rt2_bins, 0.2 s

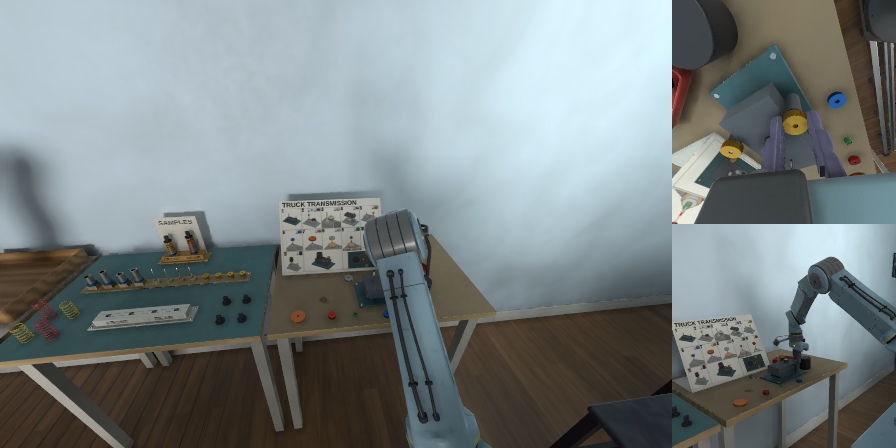R 625 -114 878, 0 0 -100, -95 33 0, 23. Camera 30 174 1487, 86 -10 -51, -11 -99 0

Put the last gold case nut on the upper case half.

0 125 124 128 128 128 42 255
